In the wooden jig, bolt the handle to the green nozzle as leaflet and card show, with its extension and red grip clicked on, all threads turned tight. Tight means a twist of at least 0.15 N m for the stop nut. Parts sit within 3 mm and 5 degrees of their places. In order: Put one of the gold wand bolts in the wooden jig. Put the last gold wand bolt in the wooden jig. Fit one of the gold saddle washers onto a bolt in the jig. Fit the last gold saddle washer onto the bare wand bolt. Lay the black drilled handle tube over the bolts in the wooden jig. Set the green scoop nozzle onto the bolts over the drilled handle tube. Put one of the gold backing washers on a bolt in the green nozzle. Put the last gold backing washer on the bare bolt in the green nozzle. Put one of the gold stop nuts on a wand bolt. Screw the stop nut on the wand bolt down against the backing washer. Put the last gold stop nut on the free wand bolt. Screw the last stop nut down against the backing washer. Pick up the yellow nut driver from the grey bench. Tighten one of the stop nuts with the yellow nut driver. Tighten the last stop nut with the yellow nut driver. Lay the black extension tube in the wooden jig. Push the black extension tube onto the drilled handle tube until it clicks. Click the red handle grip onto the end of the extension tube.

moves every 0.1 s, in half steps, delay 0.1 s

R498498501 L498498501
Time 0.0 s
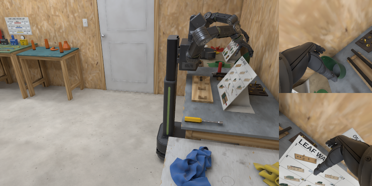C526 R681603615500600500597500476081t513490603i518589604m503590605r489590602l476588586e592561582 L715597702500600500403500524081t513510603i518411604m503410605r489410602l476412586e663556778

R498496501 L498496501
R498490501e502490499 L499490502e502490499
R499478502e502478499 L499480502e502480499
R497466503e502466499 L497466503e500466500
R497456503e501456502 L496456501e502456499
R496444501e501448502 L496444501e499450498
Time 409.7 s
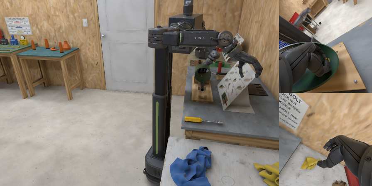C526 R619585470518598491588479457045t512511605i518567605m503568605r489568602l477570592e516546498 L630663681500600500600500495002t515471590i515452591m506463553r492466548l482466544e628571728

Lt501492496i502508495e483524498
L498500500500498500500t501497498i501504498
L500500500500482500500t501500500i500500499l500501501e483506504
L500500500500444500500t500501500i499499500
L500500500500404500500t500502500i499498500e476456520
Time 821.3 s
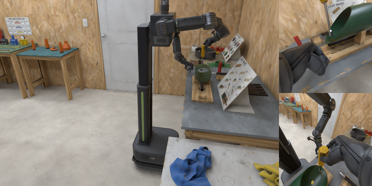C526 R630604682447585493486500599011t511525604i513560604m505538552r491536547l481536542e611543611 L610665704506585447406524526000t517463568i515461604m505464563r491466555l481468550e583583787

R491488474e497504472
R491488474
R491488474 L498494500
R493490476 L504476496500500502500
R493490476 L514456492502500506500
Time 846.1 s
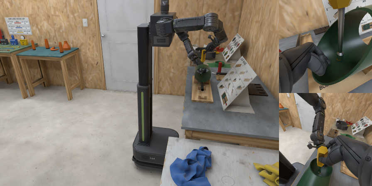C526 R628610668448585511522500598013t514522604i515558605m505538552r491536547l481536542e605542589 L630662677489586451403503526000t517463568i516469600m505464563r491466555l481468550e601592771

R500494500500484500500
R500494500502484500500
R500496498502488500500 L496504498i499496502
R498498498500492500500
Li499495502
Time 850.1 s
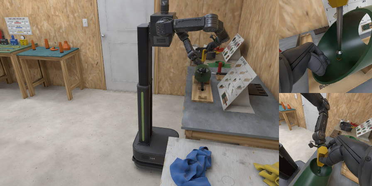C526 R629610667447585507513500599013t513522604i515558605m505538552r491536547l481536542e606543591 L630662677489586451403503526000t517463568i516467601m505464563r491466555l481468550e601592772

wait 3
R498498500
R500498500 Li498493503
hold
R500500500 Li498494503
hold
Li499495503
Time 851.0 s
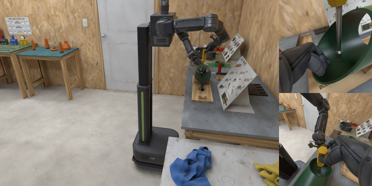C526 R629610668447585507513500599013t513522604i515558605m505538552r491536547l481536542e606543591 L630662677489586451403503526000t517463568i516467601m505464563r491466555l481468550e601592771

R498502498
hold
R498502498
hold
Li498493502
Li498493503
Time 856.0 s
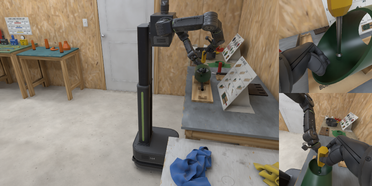C526 R628613667453585525546500589013t512523604i512558605m505538552r491536547l481536542e602539583 L630662677489586451403503526000t517463568i516468600m505464563r491466555l481468550e601592771

R494500498500524500500
R496500498500524500500
R496500498500524500500 Li499497502
R496502498500522500500
R494500498500522500500
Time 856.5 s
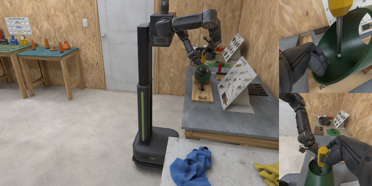C526 R628613667458585532560500580012t511523604i512558605m505538552r491536547l481536542e600536582 L630662677489586451403503526000t517463568i516468600m505464563r491466555l481468550e601592771

R494500496500522500500
R496500498500518500500 Li499496502
R496502498502512500500
R496502498500508498500 Li499495502
R496500498500508498500
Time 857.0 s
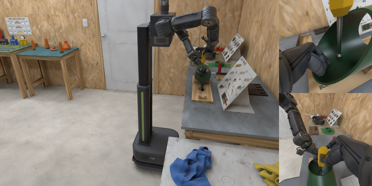C526 R628613667462585538571500571012t510523604i512558605m505538552r491536547l481536542e599532581 L630662677489586451403503526000t517463568i516468601m505464563r491466555l481468550e601592771

R496500500500508500500
R498502500500508500500 Li499495503
R498502500500508500500
R496500498500508500500
R496500498502510500500 Li499495502
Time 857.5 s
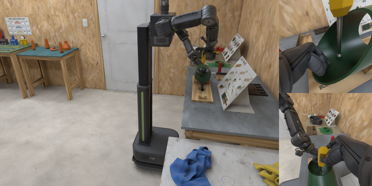C526 R627613667464585539574500567012t510523604i513558605m505538552r491536547l481536542e599531582 L630662677489586451403503526000t517463568i516468601m505464563r491466555l481468550e601592771

R496502498502510500500 L498504498
R498502498500508500500 Li499495502
R496500500500510500500 Li498493503
R496500500500514498500
R494502500500520498500 Li498492503
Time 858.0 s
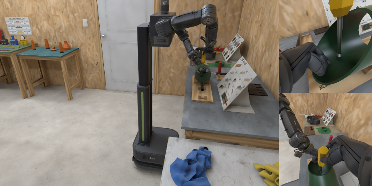C526 R627613667467585542578500563012t509523604i513558605m505538552r491536547l481536542e599529582 L630662677489586451403503526000t517463568i516468601m505464563r491466555l481468550e601592771

R494502498500522500500t511539479
R494500498500524500500
R496500498500524500500
R496502498500522500500
R496502498500516500500 Li499494503
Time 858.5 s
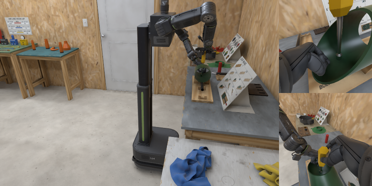C526 R627612667473585546587500550012t509524604i513559605m505538552r491536547l481536542e598526584 L630662677489586451403503526000t517463568i516467601m505464563r491466555l481468550e601592771

R496502500500512500500
R496502500500510500500 Li499495503
R496500500500510500500
R496502500502508500500t513539479 Li499496502
R496502500502508498500
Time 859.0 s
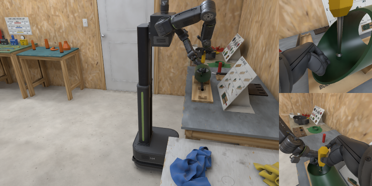C526 R627612667478585548591500542012t509524604i513559605m505538552r491536547l481536542e598524585 L630662677489586451403503526000t517463568i516468601m505464563r491466555l481468550e601592771

R496502500500508498500 Li499495502
R496500500500510500500
R496500500500510500500
R498502500500510500500
R498502498500508500500
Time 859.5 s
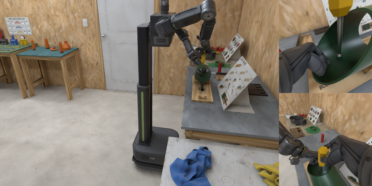C526 R626612667481585550593500537012t510524604i513559605m505538552r491536547l481536542e599524586 L630662677489586451403503526000t517463568i516468600m505464563r491466555l481468550e601592771

R498498498500500500500
L498504498i499496502
hold
hold
Li499496502
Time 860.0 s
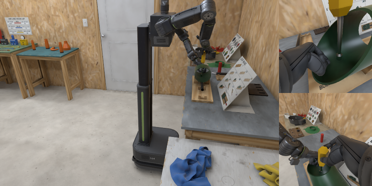C526 R627612667481585550593500536012t510524604i513559605m505538552r491536547l481536542e598524586 L630662677489586451403503526000t517463568i516468600m505464563r491466555l481468550e601592771

hold
R496500500500506500500
R496500500500510500500t513539478
R496502500500514500500
R494502500500516500500
R494504500500518500500 Li499497502
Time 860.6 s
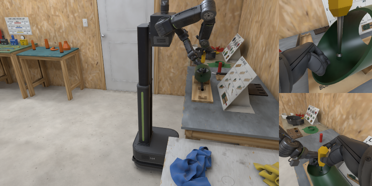C526 R626613667483585551595500532012t510524604i513559605m505538552r491536547l481536542e599523586 L630662677489586451403503526000t517463568i516468600m505464563r491466555l481468550e601592771

R494502500500518500500 L496504498
R494502500500518500500
R494502500500518500500t514538479
R494502500500518500500 Li499496502
R494500500500518500500
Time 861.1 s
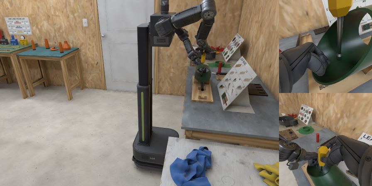C526 R626613667489585552598500520012t510524603i513559605m505538552r491536547l481536542e599522588 L630662677489586451403503526000t517463568i516469600m505464563r491466555l481468550e601592771

R496500500500518500500 Li499495502
R496502500500516500500
R496502500500512500500
R496502500500508500500
hold
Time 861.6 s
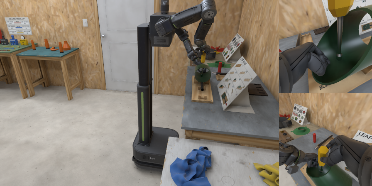C526 R626613667495585553599500511012t510524603i513559605m505538552r491536547l481536542e600522590 L630662677489586451403503526000t517463568i516468600m505464563r491466555l481468550e601592771

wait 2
R496502500500504500500
R496500500500508500500
R496500500500512500500
R496500500500514500500 Li499496502
R496502500500516500500
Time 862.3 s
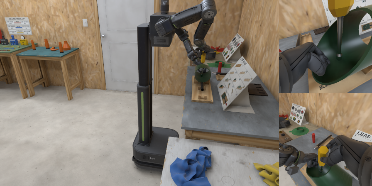C526 R626613667496585553600500507012t510524603i513559605m505538552r491536547l481536542e600522591 L630662677489586451403503526000t517463568i516468600m505464563r491466555l481468550e601592771

R496502500502516500500t515538479i508460478
R494500500500516500500 Li499497502
R494500500500514500500
R496502500500514500500
R496502500500516500500
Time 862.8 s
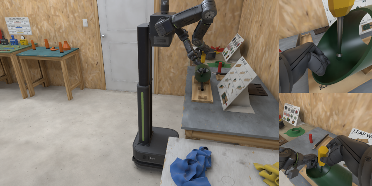C526 R626613667502585553600499498012t510524603i513560605m505538552r491536547l481536542e601523593 L630662677489586451403503526000t517463568i516469600m505464563r491466555l481468550e601592771

R496500498500514500500 Li499496502
hold
hold
R498502500 Li499495502
hold
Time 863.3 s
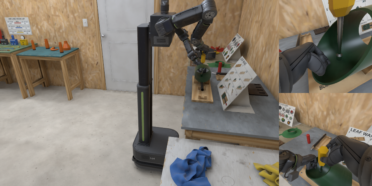C526 R626613667505585553600499491012t510524603i513560605m505538552r491536547l481536542e602523594 L630662677489586451403503526000t517463568i516468600m505464563r491466555l481468550e601592771

hold
R498500500500498500500
R498500498500494500500e498510484
R498500498500490500500e497514476
R498500498502490502500e495516472
R498500498502492500500
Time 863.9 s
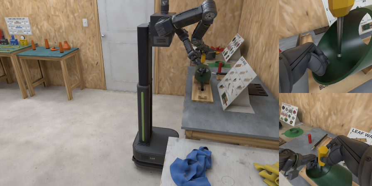C526 R626613667503585553600499496012t511524604i513559605m505538552r491536547l481536542e602524592 L630662677489586451403503526000t517463568i516468600m505464563r491466555l481468550e601592771

Li499496502
R496500500500500500500
R496500500
Li499497502
hold
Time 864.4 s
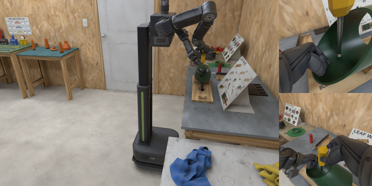C526 R626613667501585553600499500012t512524604i513559605m505538552r491536547l481536542e601526589 L630662677489586451403503526000t517463568i516468600m505464563r491466555l481468550e601592771

R498500498500500502500
R498500498500496502500e498508490
R498500498500494500500e498512482
R498500500500492500500e497516478 Li499496502
R498500500500492500500
hold
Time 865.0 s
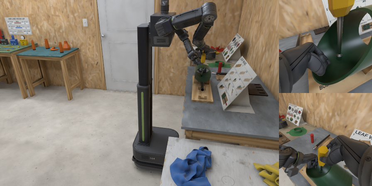C526 R626613667498585553600499504012t513524604i513559605m505538552r491536547l481536542e601527587 L630662677489586451403503526000t517463568i516469600m505464563r491466555l481468550e601592771

Li499495502
hold
hold
R496500498500498502500
R496498498500494502500e496510484
R498498498500492502500
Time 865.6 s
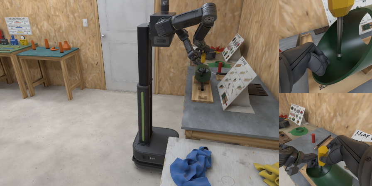C526 R626613667497585553600499507012t513524604i513559605m505538552r491536547l481536542e600528586 L630662677489586451403503526000t517463568i516468600m505464563r491466555l481468550e601592771

R498498498500490502500 Li499496502
hold
Li499497502
R496498500t509538479i509461479
hold
hold
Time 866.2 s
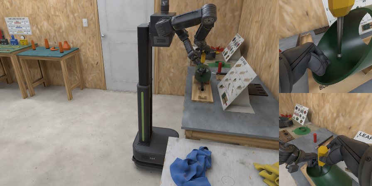C526 R626613667494585553599499513012t514524604i512559604m505538552r491536547l481536542e599529583 L630662677489586451403503526000t517463568i516469600m505464563r491466555l481468550e601592771

R496500498502498500500e498512488
R498500498502496500500e498516484
R498498498500494502500e496516484
R498498500500492502500
Li499496502
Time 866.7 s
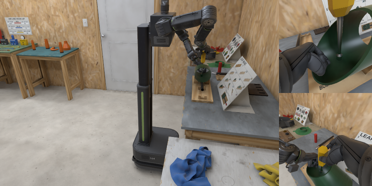C526 R626613667492585553599499516012t514524604i512559604m505538552r491536547l481536542e599531581 L630662677489586451403503526000t517463568i516469600m505464563r491466555l481468550e601592771

hold
R496498498
hold
Rt507538479i509461479 Li499495502
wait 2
R498498498500496502500e498504496
R498498498500494502500e498506494
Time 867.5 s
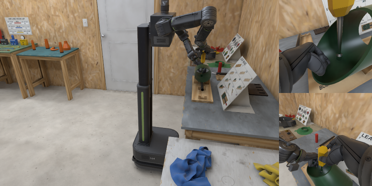C526 R626613667491584553598499518012t514523604i512559604m505538552r491536547l481536542e599532580 L630662677489586451403503526000t517463568i516468600m505464563r491466555l481468550e601592771

R498498498500492502500e496508488 Li499497502
R498498498500492500500
hold
Rt506538480
hold
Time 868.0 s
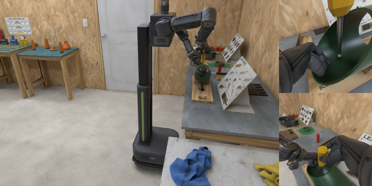C526 R626613667489585552597499523012t515523604i512559604m505538552r491536547l481536542e598534578 L630662677489586451403503526000t517463568i516469600m505464563r491466555l481468550e601592771

hold
Rt505534483i508464482
Rt504531486i507466485
R496498500t504529487i506468486
R496496500500500502500t504528489i506470488
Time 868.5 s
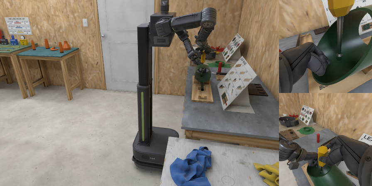C526 R626613667489585552597499523013t514523604i512558604m505538552r491536547l481536542e598534578 L630662677489586451403503526000t517463568i516468600m505464563r491466555l481468550e601592771

Rt504528489i505472489
Ri505473489
R498498498500500502500t504528489i505474490
Rt503528490i504475490
Rt503527490
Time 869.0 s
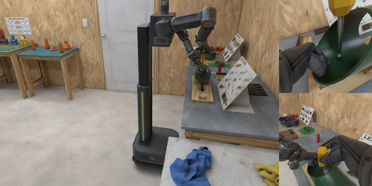C526 R626612667488584552597499523014t513521605i512557604m505538552r491536547l481536542e598533578 L630662677489586451403503526000t517463568i516468600m505464563r491466555l481468550e601592771

R496498498t503528489
Li499496502
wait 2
R498496498
hold
R498494498
R498494498
R498494498t504528490
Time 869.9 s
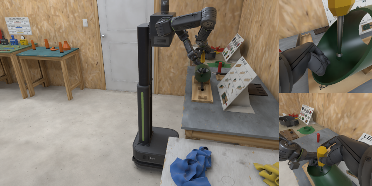C526 R626612667488584552597500523014t513521605i517557605m505538552r491536547l481536542e598533579 L630662677489586451403503526000t517463568i516469600m505464563r491466555l481468550e601592771

R496498498500500500500 Li499495502
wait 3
Li499496502
Li499497502
hold
R498496498500504500500 Li499498502
R500496498500506500500
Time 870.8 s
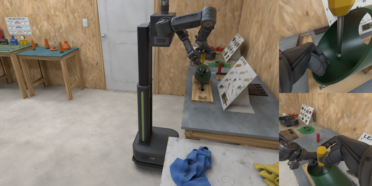C526 R626612667488585552597500522014t514521605i517557605m505538552r491536547l481536542e598533579 L630662677489586451403503526000t517463568i516468600m505464563r491466555l481468550e601592771

R500496498500510500500
R500498496500510500500e500518492
Re498518488
Rt505527489 L496504498
R498498496502502498500 Li499496501
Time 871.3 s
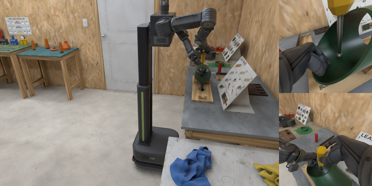C526 R626612667491585552599501517014t514521605i517557605m505538552r491536547l481536542e598535578 L630662677489586451403503526000t517463568i516469601m505464563r491466555l481468550e601592771

R498498498 Li499496502
Li499495502
hold
R498498500
Li499495503
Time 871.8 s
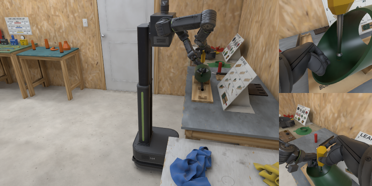C526 R626612667492584553599500516014t515521605i517557605m505538552r491536547l481536542e598536577 L630662677489586451403503526000t517463568i516468600m505464563r491466555l481468550e601592771

R498496498500502500500e500492504
R498496498e500490504
R498496498 Li499495502
R498496498500502500500 L498504498
R500494498 Li499495502
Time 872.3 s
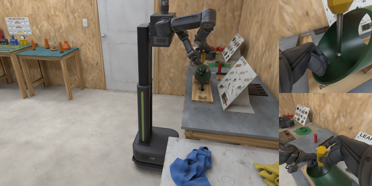C526 R626612667492584553599500515014t515521605i517557605m505538552r491536547l481536542e598535577 L630662677489586451403503526000t517463568i516468601m505464563r491466555l481468550e601592772

R498494498500502500500 Li499493503
R498494498500502500500
R498496498500504500500
Li499492503
hold
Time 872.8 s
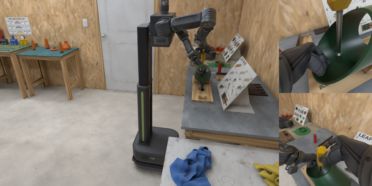C526 R626611667493585553599500513014t515521605i517557605m505538552r491536547l481536542e598534578 L630662677489586451403503526000t517463568i516468601m505464563r491466555l481468550e601592772

hold
R498490500 L498494500502502500500
R498484500500498500500 L498484502
R498482500500492500500t505527490 L498478506i498494503
R498486500500484500500 L498476512i499499501
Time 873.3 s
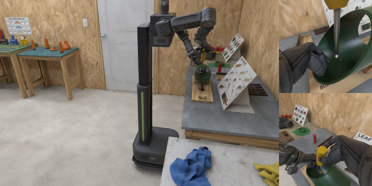C526 R627610667493585553599500513014t515521605i517557605m505538552r491536547l481536542e597533578 L630661677489587451404502527000t517463568i515461603m505464563r491466555l481468550e601592772

R500488498500478498500 L499478518i499498501
R500490498502474500500 L499482522i500500501
R500492498502474500500 L501490524
R500492500500474500500 L505496524
R500494502500474500500 L507500526
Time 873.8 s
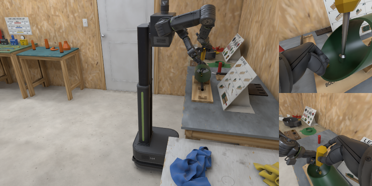C526 R627608667484584552596500529014t517521605i517557605m505538552r491536547l481536542e596529577 L630657682489587451404502527000t517463568i514459605m505464563r491466555l481468550e600587775

R500494502500474500500 L507502526
R500496502500476500500 L505508526
R500496500500476500500 L505512522
R500496500500476500500t502528490 L502518516
R500496502500474500500 L500520512
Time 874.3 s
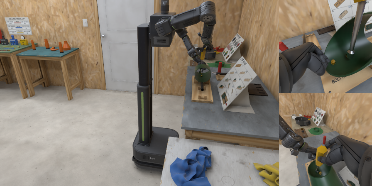C526 R627607667475584547588500547014t517521605i517557605m505538552r491536547l481536542e596525580 L632659687489587451404502527000t517463568i515460605m505464563r491466555l481468550e598585778

R500496502500474500500 L500516506
R500496502500474498500 L498508502
R500498502500476498500
R500498504500474500500
R502498510500476500500
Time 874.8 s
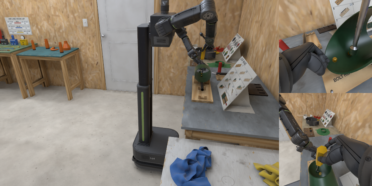C526 R627607668467585542578499563014t517521605i517557605m505538552r491536547l481536542e597523584 L632661688489587451404502527000t517463568i515460605m505464563r491466555l481468550e597586778

R504498516500474500500
R505498520500474500500
R505498522500474500500e517508530
R503498522500476500500e517514526
R503498522500476500500e517518522
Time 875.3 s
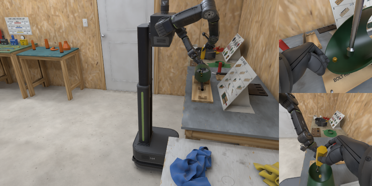C526 R629606672459585534564500577014t517521605i517557605m505538552r491536547l481536542e600522591 L632661688489587451404502527000t517463568i515460605m505464563r491466555l481468550e597586778

R503498522502476500500e517518524
R505498522502478498500e517520524
R505500522500482498500t501528490e515520522
R505500522500484500500e515520522
R505500520500484500500e515522522
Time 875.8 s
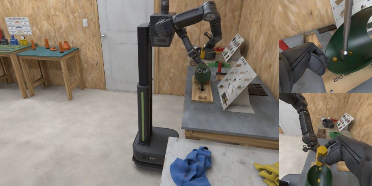C526 R630606677454585527551500586014t516521605i517557605m505538552r491536547l481536542e603526596 L633661688489587451404502527000t517463568i515460604m505464563r491466555l481468550e597586778

R505500520500484500500e515522524
R505498522500484498500e515526522 Li499499500
R505500520500484500500t504528489
R502498514 Li499500500
Li499498501
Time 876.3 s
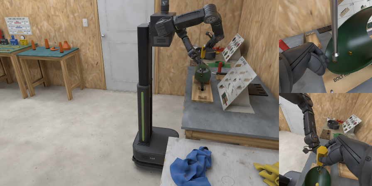C526 R632607681451585521540500592014t515521605i518557605m505538552r491536547l481536542e606530601 L633661688489587451404502527000t517463568i514460604m505464563r491466555l481468550e597586778

hold
Li499499500
hold
hold
Li499498500
